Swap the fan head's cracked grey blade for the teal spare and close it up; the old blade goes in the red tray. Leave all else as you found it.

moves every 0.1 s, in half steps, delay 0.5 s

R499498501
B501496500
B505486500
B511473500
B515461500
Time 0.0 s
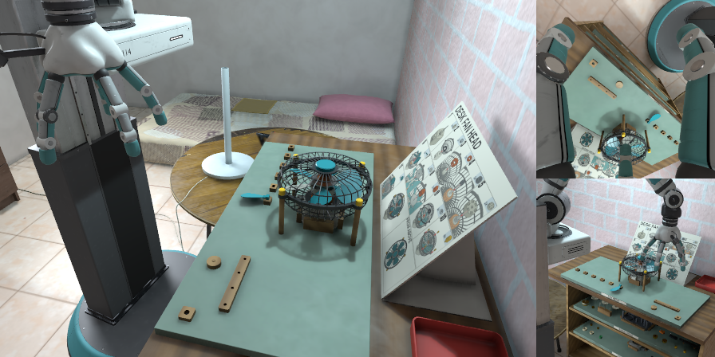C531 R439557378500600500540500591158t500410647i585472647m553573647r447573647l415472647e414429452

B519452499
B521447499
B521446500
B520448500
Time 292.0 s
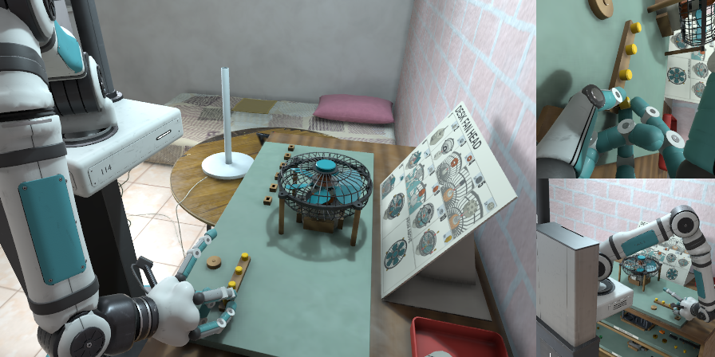C531 R482632363565545561575472440011t500487648i610464630m509510649r491512649l520507593e426510363

hold
hold
Rt500496499m502502500r498502500
hold
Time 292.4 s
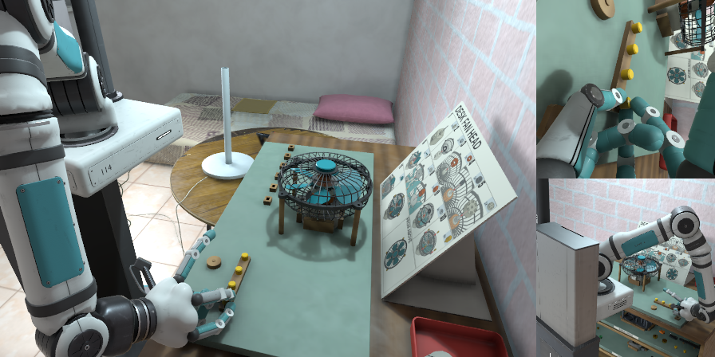C531 R481632362566545561575472440011t500488646i610464630m509510649r492512649l520507593e426511363

hold
Rt500496499m501502500r498502500
Rt500495500m501502500
Rt500494501m501502500r497501500
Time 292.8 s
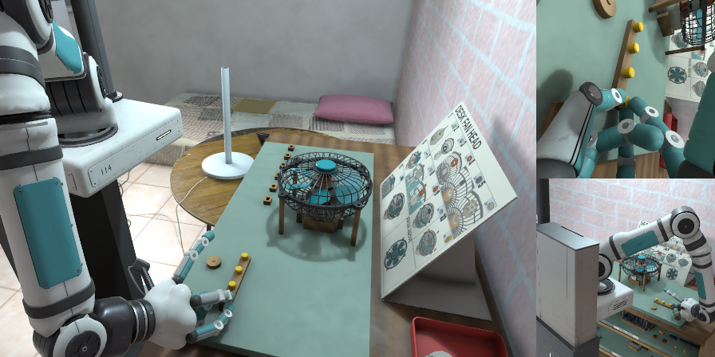C531 R481632362566545561575472440009t500488645i610464630m508509648r493512648l520507593e426511363

Rm502503501r497501500
Rt500498501m502503501r497501500
Rm502503501r497502501
Rr497503501
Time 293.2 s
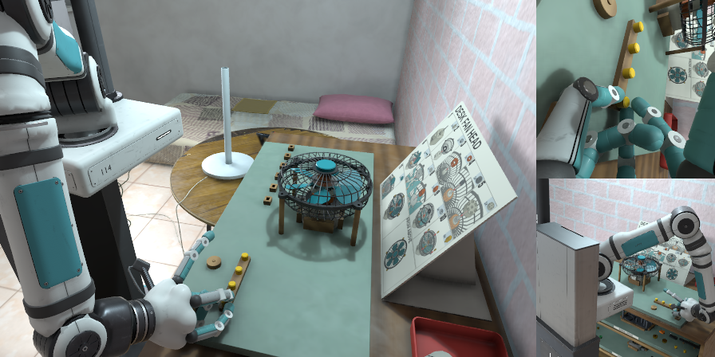C531 R481632362565545561575472440016t500483644i610464630m510511648r492513647l520507593e426511363

Rr497504501
Rr498504501
Rt500499501m501503500r499502500
Rr499502500
Rt500498501r498502500
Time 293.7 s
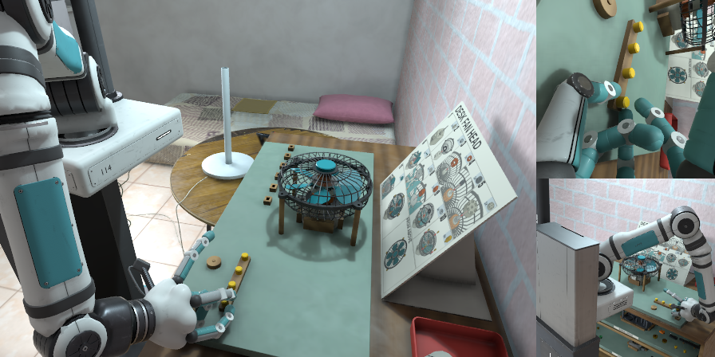C531 R481632362565545561575472440025t500478645i610464630m513515649r488516648l520507593e426511363

R500498503m501503500
Rr499501500
Rm501503500r500500499
Rr500500499
Rm501502500
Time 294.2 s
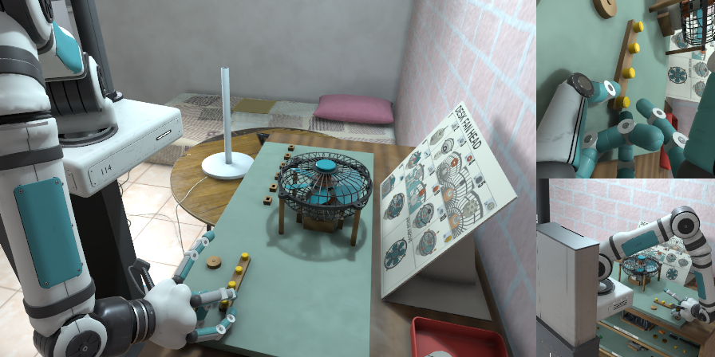C531 R481632362565545561575472440030t500477646i610464630m514517649r486520648l520507593e426511363

R499486501499500501500m502502500r500499499
R500462503496500504500
R501456504488498511500m501501499
R501470504478494520500m500500499
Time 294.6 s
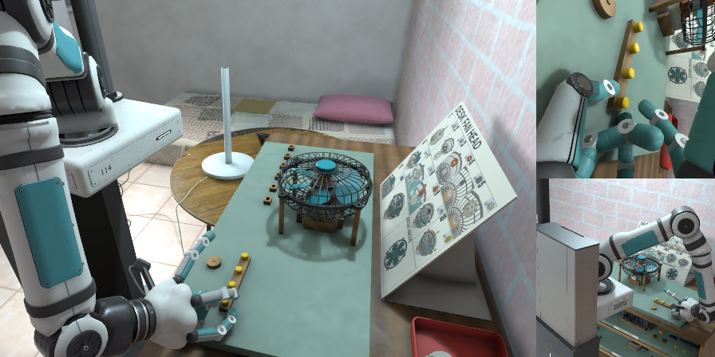C531 R481632362565545561575472440034t500476646i610464630m515520649r485521648l520507593e426511363

R504484504472494528500
R505490506469494531500m499499499
R505490506469492531500
R504490504472492531500m499499499
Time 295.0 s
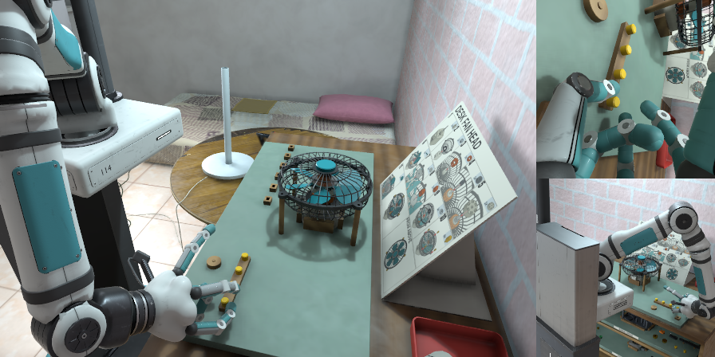C531 R481626362563551559576473441035t500476646i610464630m516522649r485520647l520507593e425503368

R503492503469490528500m499499499
R500496503465486527500
R499500501463484525500
R497500500463482522500
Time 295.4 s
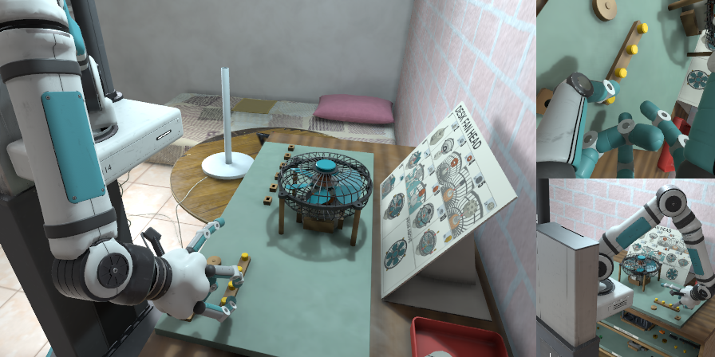C531 R482625363546575547585479451034t500476646i610464630m516521648r485520647l520507593e428491381

R497502500465480524500
R497502500466480525500
R497502500472482523500
R497502500478486517500
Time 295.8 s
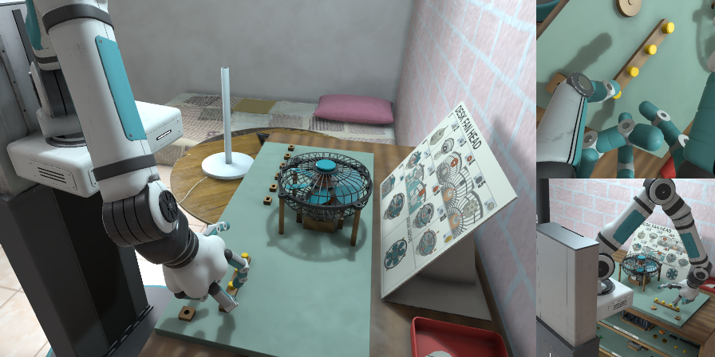C531 R481625362525593528592486464033t500476646i610464630m515520647r485520647l520507593e430484393

R497502500485492511500
R499500501494498505500
R497498500
hold
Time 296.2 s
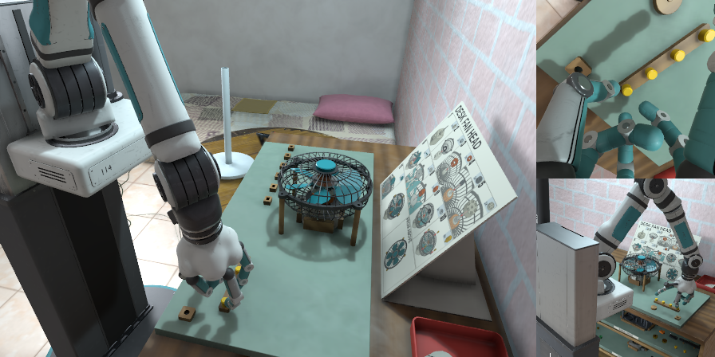C531 R481626362505600507598496481033t500476646i610464630m515520647r485520647l520507593e434482401

hold
hold
R503512506
R509526510
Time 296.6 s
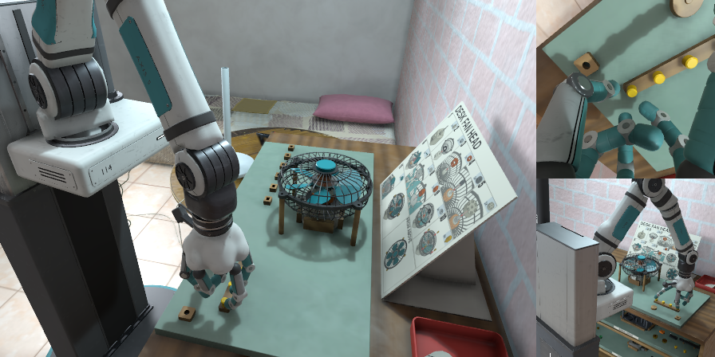C531 R480626361500600500599500484033t500476646i610464630m515520647r485520647l520507593e435482402

R508528509
R503520506
R498510504
hold
hold
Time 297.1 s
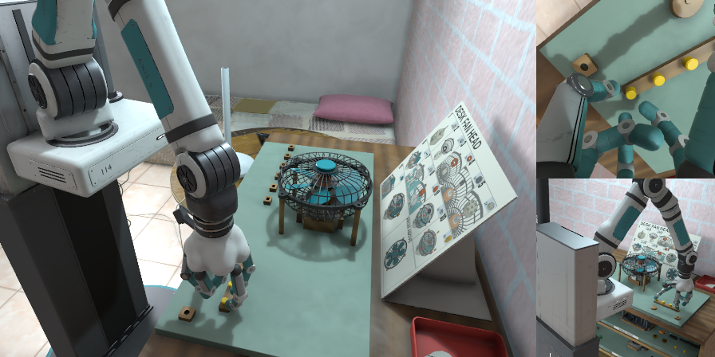C531 R482629363500600500599500484033t500476646i610464630m515520647r485520647l520507593e437483401

hold
hold
R499500499
R497500497
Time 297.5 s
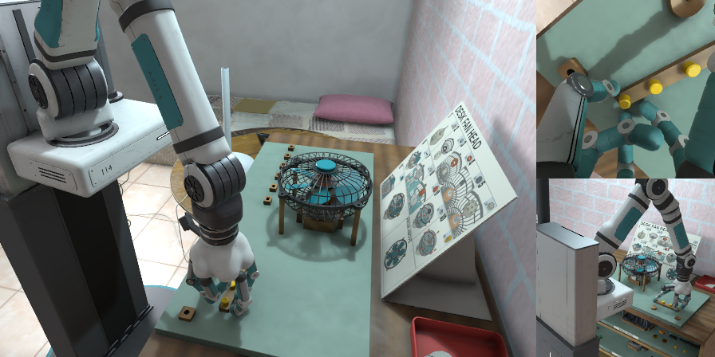C531 R482632363500600500599500484033t500476646i610464630m515520647r485520647l520507593e439485400

hold
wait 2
Rt500522497m493491500r507491500
Rm492489499r508490499
Rt500519496m492488498r509489498
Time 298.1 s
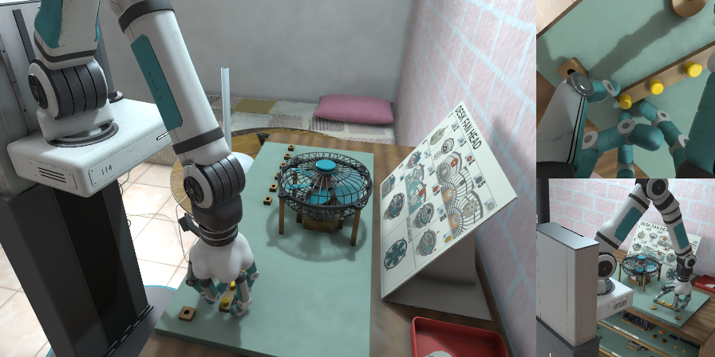C531 R482632363500600500599500484033t500476646i610464630m515520647r485520647l520507593e439485400

Rt500514494m490486494r510487494
Rt500521488m490483491r511485492
Rt500524485r511485491
R500500500m493484491
Rr510484490
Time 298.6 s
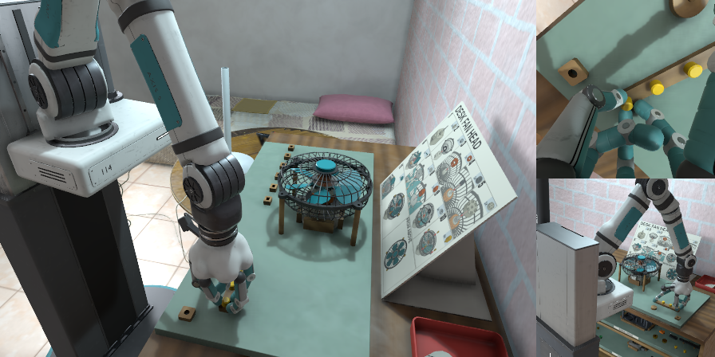C531 R482632363500600500599500484013t500490647i610464630m510515649r491512647l520507593e439485400

Rm494483491
Rr510484489
hold
hold
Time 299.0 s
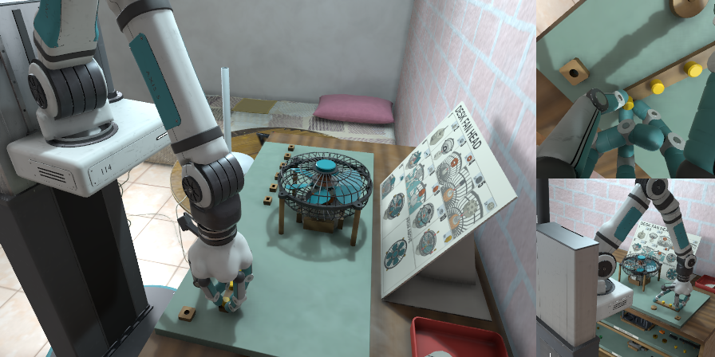C531 R482632363500600500599500484010t500491647i610464630m508515649r492512648l520507593e439485400

Rt500504497m490482488r510485488
Rt500506495m489481487r511484488
Rt500509493
Rt500516490m491483489
Rt500521488m492484490
Rt500525486r511486489
Rt500529484
hold
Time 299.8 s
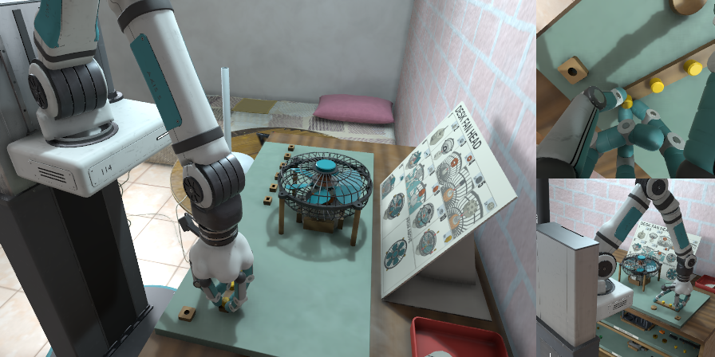C531 R482632363500600500599500484009t500488647i610464630m506512648r492509647l520507593e439485400

Rt500504498
Rt500505495
Rt500507492
Rt500513488
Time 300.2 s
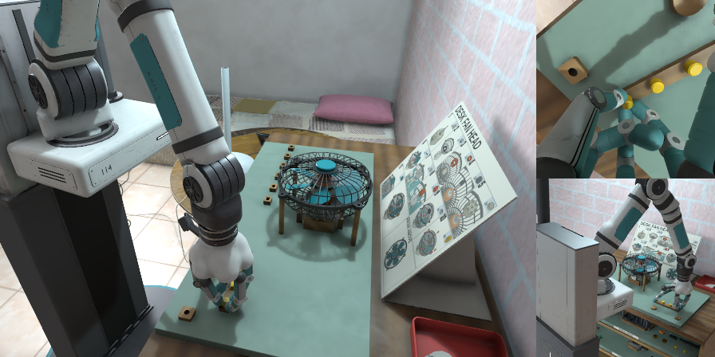C531 R482632363500600500599500484010t500491648i610464630m506514648r492511648l520507593e439485400

Rt500503493m502503500r499502499
Rt500487496m505508501r494510501
Rt500483497m507510501r494510500
Rt500478503r493511501
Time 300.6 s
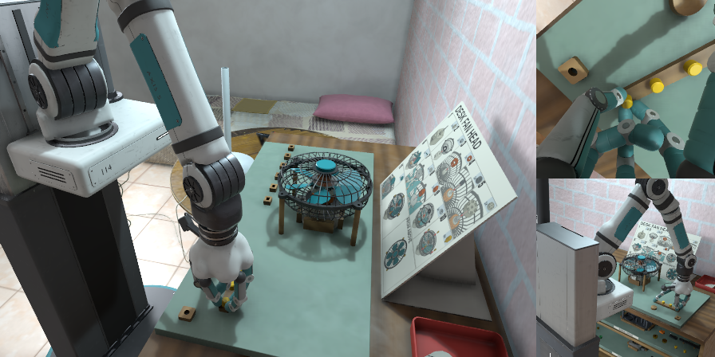C531 R482632363500600500599500484009t500487648i610464630m506512648r492509647l520507593e439485400

Rt500496504m502501499r498503500
Rt500506504m500497499r501499500
Rt500511502r502496500
Rm500497499
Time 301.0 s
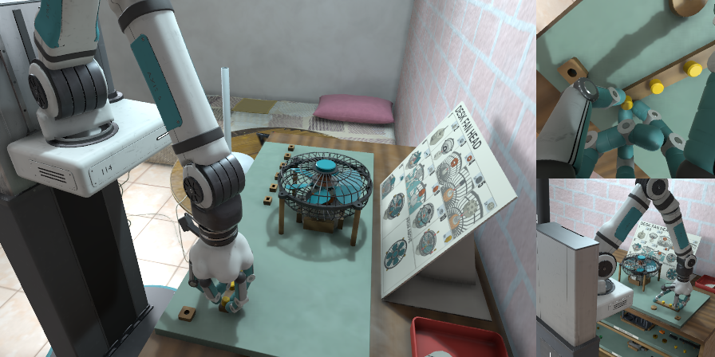C531 R482632363500600500599500484025t500478642i610464630m510518648r489515647l520507593e439485400

hold
hold
hold
hold
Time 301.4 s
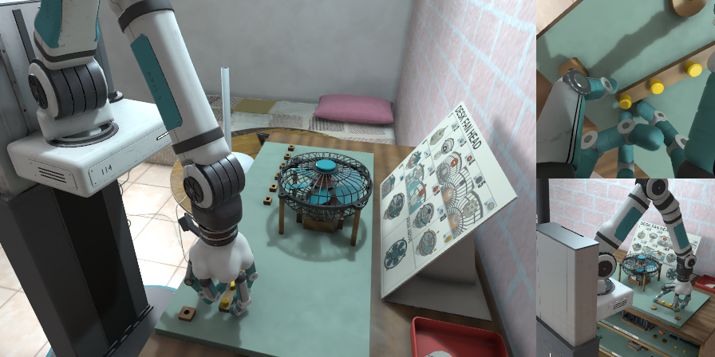C531 R482632363500600500599500484029t500476647i610464630m512518647r487518647l520507593e439485400

R499496501
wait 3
Rt500515498m491488497r509488496
hold
Rm491487496r510487495
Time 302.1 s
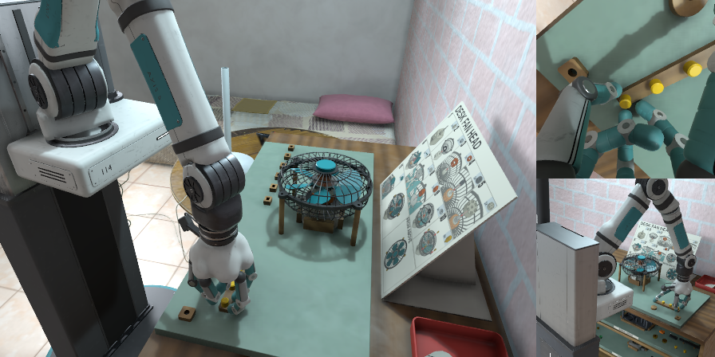C531 R482632363500600500599500484025t500479647i610464630m512517647r488516647l520507593e439485400

Rt500511497m490486492r511487493
Rt500517493m489484490r512486491
Rt500523488
R497502500t500529482m488486490
Rt500532476
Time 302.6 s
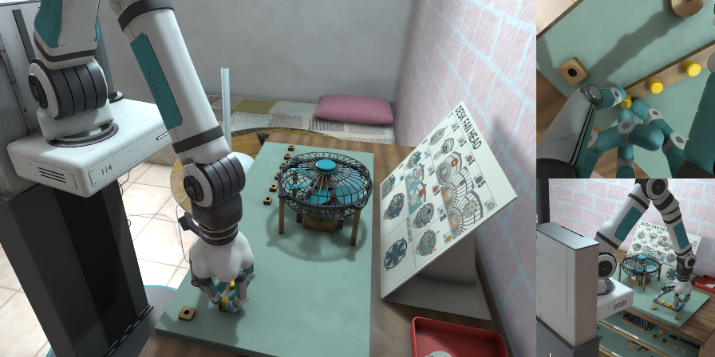C531 R482632363500600500599500484010t500487648i610464630m507510647r492510646l520507593e439485400

Rt500534470r511486489
hold
hold
Rt500503499
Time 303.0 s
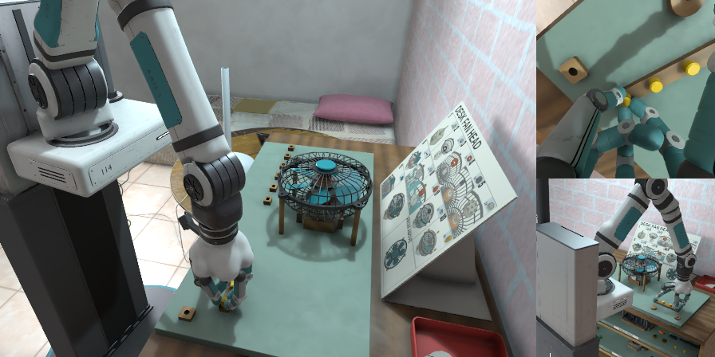C531 R482631363500600500599500484008t500488650i610464630m508509648r493509647l520507593e439484400

Rt500495500m500500499r499502501
Rt500484498m502504501r497504501
Rt500484497m504509502r496510502
Rt500486495m504512503
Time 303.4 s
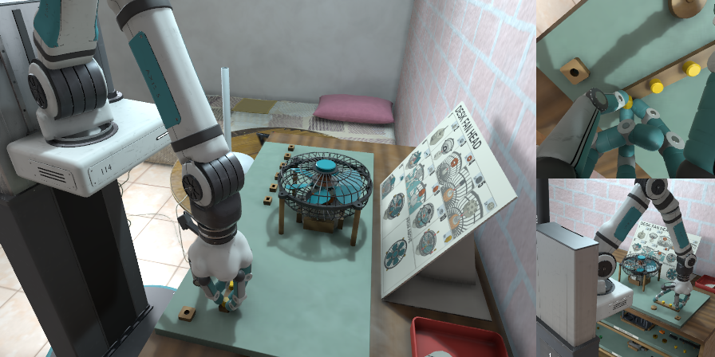C531 R482631363500600501599500484009t500492646i610464630m508512649r493512649l520507593e439484400

Rt500500499m505514504r500501500
Rt500508501m505513505r502497499
Rt500508503m502502501r501497499
Rt500504502m500494497r499499498
